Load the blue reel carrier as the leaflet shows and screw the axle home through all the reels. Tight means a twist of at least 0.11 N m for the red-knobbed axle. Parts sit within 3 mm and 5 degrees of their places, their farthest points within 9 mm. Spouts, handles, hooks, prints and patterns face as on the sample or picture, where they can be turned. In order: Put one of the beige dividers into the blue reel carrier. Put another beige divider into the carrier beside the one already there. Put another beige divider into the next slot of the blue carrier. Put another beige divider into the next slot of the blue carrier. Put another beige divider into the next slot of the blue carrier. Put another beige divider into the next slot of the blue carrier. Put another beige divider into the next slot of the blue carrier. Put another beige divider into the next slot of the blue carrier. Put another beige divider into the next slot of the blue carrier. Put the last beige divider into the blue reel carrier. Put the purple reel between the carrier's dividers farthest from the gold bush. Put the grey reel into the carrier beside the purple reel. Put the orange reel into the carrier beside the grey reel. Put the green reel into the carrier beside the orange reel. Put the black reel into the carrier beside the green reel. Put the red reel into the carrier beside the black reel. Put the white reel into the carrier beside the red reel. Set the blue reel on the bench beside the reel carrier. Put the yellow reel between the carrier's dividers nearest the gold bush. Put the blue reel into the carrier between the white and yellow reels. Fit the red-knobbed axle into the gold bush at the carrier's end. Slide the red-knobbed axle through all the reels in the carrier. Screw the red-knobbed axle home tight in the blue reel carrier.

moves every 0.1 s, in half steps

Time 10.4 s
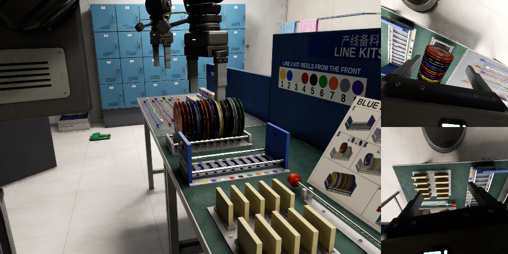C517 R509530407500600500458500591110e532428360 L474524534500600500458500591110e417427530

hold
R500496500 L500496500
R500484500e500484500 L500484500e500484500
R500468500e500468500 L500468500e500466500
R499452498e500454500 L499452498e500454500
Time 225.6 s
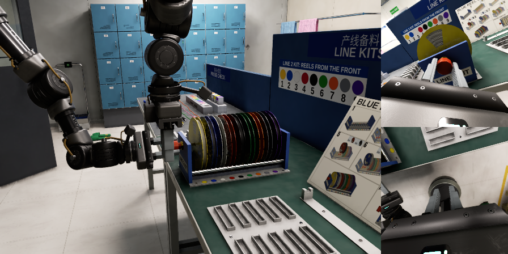C517 R487563402499600500524500403023e499458354 L489580467597500525519561423035e392533476

hold
hold
hold
L498502501493500498500
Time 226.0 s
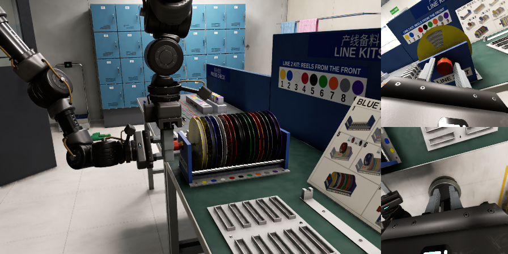C517 R487563402499600500524500403023e499458354 L489579467597500525520561423045e392533477

L498502501457500490500
L499500498416500480500
L499500498393500474500
L499500498389500472500
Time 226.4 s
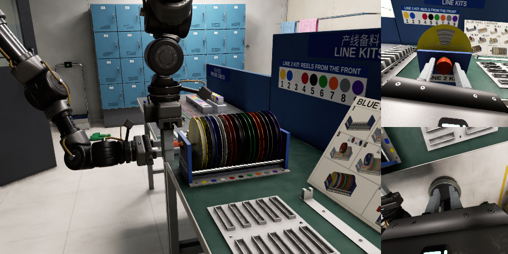C517 R487563402499600500524500403023e499458354 L489579467597500525525508403045e390535476

L500500500389500472500
L500500500389500472500
L498500501389500472500
L498500501389500472500e485508495
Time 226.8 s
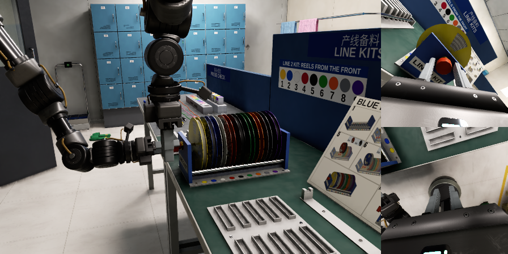C517 R487563402499600500524500403023e499458354 L489579467597500525518433428045e386537474

L499500498389500472500
L500498500390500474500
L499500498390500474500
L498500501389500472500
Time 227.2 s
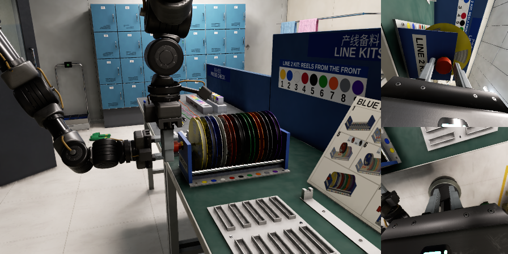C517 R487563402499600500524500403023e499458354 L489580467597500525501400495045e382539473

L499500498389500472500
L500498500389500472500e484508490
L500500500389500472500
L500500500389500472500
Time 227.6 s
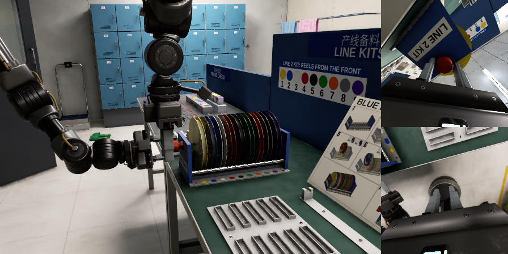C517 R487563402499600500524500403023e499458354 L489580467597500525483427566045e379541470

L500502500390500474500
L499500498389500472500
L499498498389500472500e480508486
L499500498389502472500
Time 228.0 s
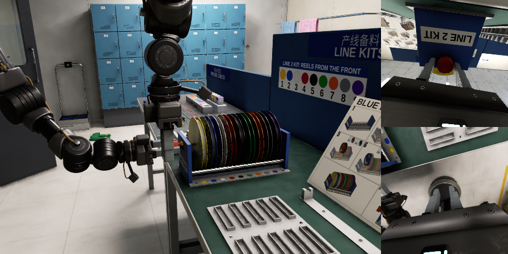C517 R487563402499600500524500403023e499458354 L489579467597500525475498597045e374543467

L500500500389502472500
L500500500389500472500
L500500500390500474500
L500500500389500472500
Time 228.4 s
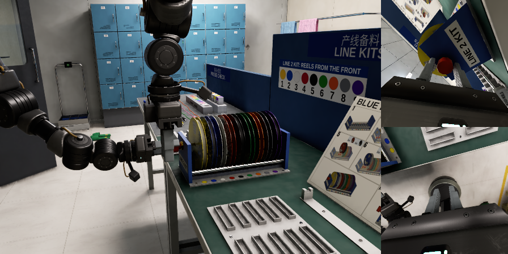C517 R487563402499600500524500403023e499458354 L489580467597500525483570569045e370544462

L500500500390500474500e487504479
L498500501389500472500e491502487
L500498500389500472500e496500495
L500500500394500472500e498498494
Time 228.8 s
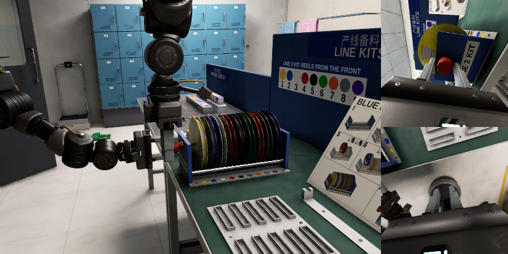C517 R487563402499600500524500403023e499458354 L489579467597500525500600500045e368545459

L500500500432500482500
hold
hold
L500500500500500500495
hold
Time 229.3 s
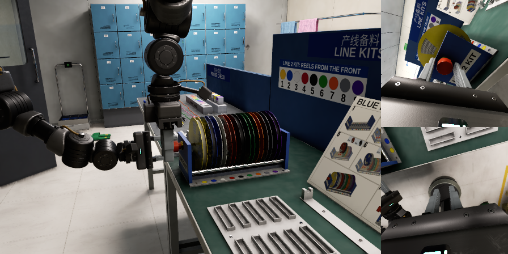C517 R487563402499600500524500403023e499458354 L489580467597500525506598479045e368545458

hold
L500498500500500500495
L500498500500500500495
L500498500500502500495
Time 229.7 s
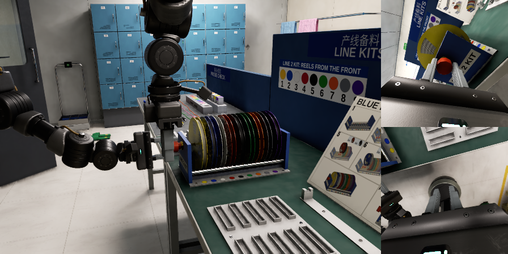C517 R487563402499600500524500403023e499458354 L489580467597500525505598479036e368545458

hold
L498498501500500500495
hold
L498498501500500500504
L500498500507500502500
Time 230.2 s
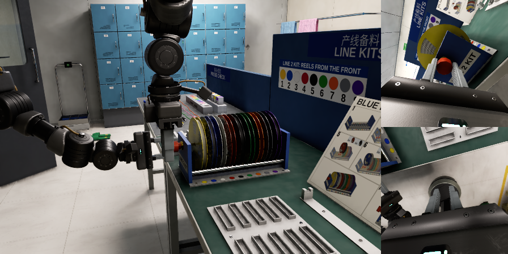C517 R487563402499600500524500403023e499458354 L489580467597500524505598479035e368545458

L500498500545500512500
L500498500586500520500
L500498500610500526500
L500498500614500528500e519494531
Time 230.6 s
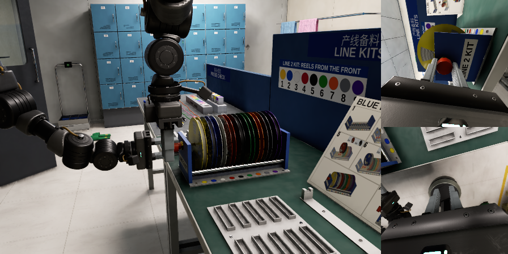C517 R487563402499600500524500403023e499458354 L489580467597500525493596527035e370545461

L500496500614500528500
L500496500614500528500
L500496500614500528500
L500496500614500528500
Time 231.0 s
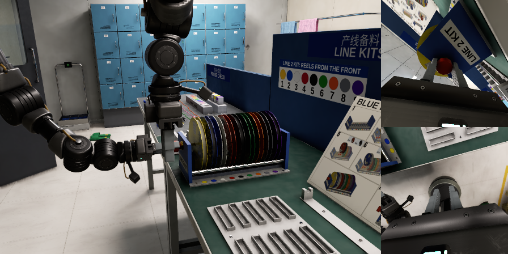C517 R487563402499600500524500403023e499458354 L489580467597500525478545586035e373543466

L499496498614500528500e525488523
L499496498616500527500
L499496498613500527500
L499496498613502527500
